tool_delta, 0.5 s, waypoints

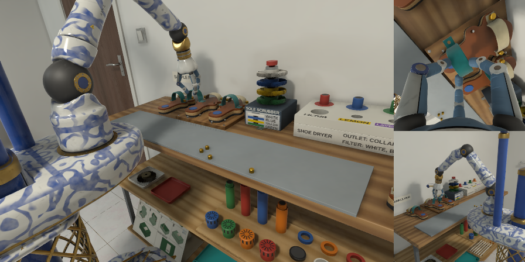R -44 246 1032, 12 98 15, 98 -9 -18, 36, tips 0 -25 146, 24 14 146, -22 11 146. Base. Camera 370, -4 40 92, 99 10 0

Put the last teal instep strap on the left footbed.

R548541518500500501485t500504499i493496498m504499499
